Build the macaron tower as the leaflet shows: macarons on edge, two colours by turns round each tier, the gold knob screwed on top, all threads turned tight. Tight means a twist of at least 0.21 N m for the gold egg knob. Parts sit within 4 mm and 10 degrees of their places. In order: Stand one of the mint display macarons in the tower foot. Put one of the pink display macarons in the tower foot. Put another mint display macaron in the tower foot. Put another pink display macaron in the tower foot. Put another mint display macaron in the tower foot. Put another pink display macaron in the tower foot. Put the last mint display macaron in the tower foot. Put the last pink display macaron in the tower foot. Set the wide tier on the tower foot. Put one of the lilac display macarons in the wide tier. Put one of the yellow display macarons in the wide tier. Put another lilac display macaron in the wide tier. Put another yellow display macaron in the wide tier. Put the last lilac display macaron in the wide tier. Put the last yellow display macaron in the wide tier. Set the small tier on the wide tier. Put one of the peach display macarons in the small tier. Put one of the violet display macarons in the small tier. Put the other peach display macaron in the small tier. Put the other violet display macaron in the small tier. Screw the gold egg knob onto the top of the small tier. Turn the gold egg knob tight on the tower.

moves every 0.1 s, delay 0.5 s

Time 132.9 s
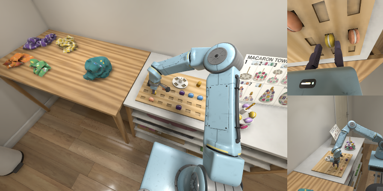C555 R517671373500600500464500407036e566570331

R500500501
hold
hold
hold
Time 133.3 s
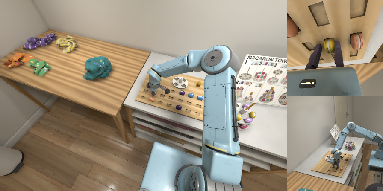C555 R517674374500600500463500407036e566572332

hold
R500501500500500500494
hold
hold
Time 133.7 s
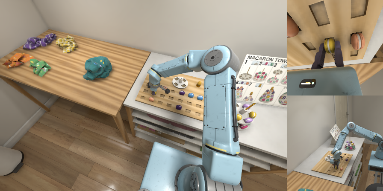C555 R517674374500600500463500407024e566572333

hold
hold
R500491500
R503482499
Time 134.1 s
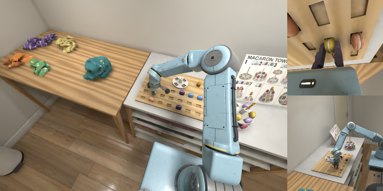C555 R517674374500600500463500407024e566572333

R514474496500499500500
R528473492500498499500
R544476489499496498500e531477479
R555481485499494497500e537479476
R560486483499493497500e536481474
R561487482498492496500e532481472
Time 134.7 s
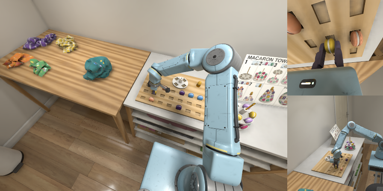C555 R518668373500600500464500407024e568567329

R562489483498492495500e529483472
R562490483499491495500e528484471
R562489483499491496500
R563489483499491496500
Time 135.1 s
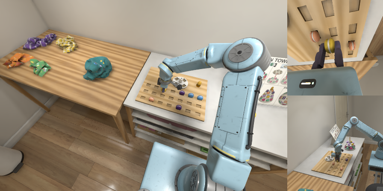C555 R539659368503600499470500405024e583557319

R562490483499492495500
R562489483499492495500e520489469
R561489484500491495500e520491470
R562490483500491495500e518492470
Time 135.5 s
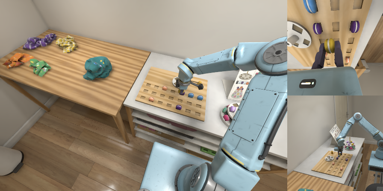C555 R566654360510599499483500401024e595550305

R561490483500492496500e516493471
R562490484500492496500e516495471
R561492484500493496500e517498473
R557495485501495497500
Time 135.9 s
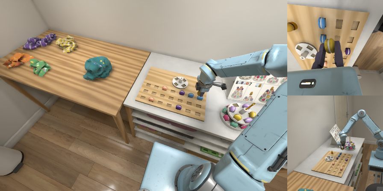C555 R593649352517599499496500400024e604545292

R550500486501497498500
R539505489500498499500
R521510495
R507511498
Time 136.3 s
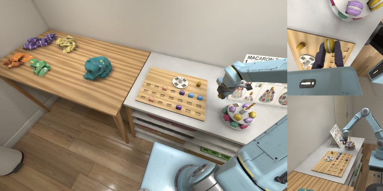C555 R620645344523597502509500400024e611543279

R501507499
hold
hold
hold
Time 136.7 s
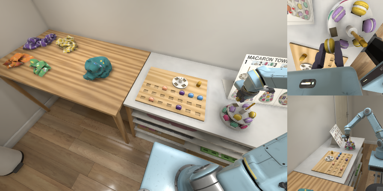C555 R640645339525597503513500401024e617545274

hold
R500508500
R501516500
R501520500501500500500
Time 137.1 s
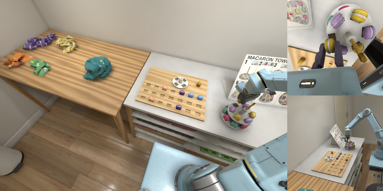C555 R640648338525597503513500401024e618546275

R500519500
R499514500e507509504
R500509500500500500510
R501504499500501500508
hold
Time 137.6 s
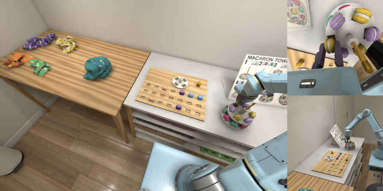C555 R641654338525597504513500401024e619549277

hold
hold
hold
R500491500
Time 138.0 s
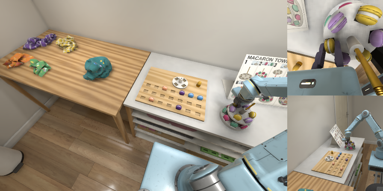C555 R641658338526597504513501401031e621552278

R499481501500500500508
R495474504
R489472510500500499500
R475479521500500497500
R461489532500501495500
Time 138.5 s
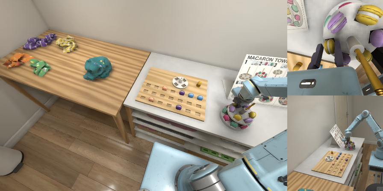C555 R641657338525597504512501401032e621551278

R455498537501502493500e474500537
R454501538501502491500e473505540
R453503539501502490500e470508543
R451504540501502490500e467511544
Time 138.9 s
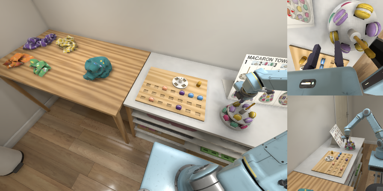C555 R635646343527596504513501401040e614545279

R452504539501502491500
R452504539501502491500
R453503539500502491500
R452503539500501491500
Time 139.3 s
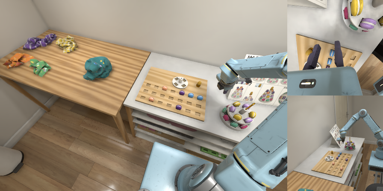C555 R615646360539592504509500400040e602547296

R453506539501501491500e458526535
R455508536501501493500e461529532
R464512529500501496500e468527525
R473514521500500498500e476524519
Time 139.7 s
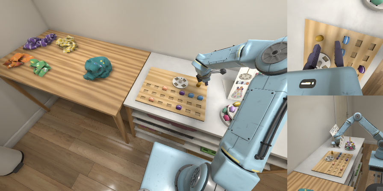C555 R594648377551586503506500400040e586554314

R485515512e487518512
R495512504e497510506
R500507500501500500500
hold
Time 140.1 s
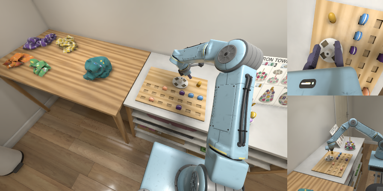C555 R575651393560580502504500400040e569565328

hold
hold
hold
R500508500
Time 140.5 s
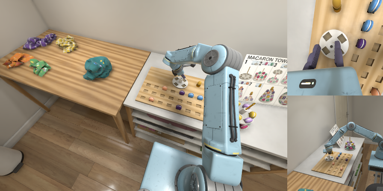C555 R571656396560580502504500400040e566570332

R500518500
R500525501
R499526502
R499520502
R500513502
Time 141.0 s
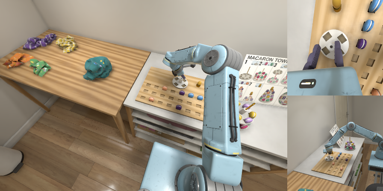C555 R571657396560580502504500400040e566571332

R500506501
hold
hold
R500499500500500500460
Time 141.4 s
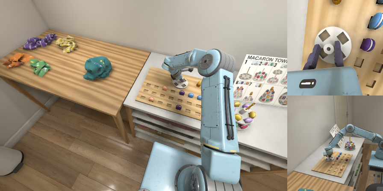C555 R571668396560580502504500400040e566578335

hold
hold
hold
hold
hold
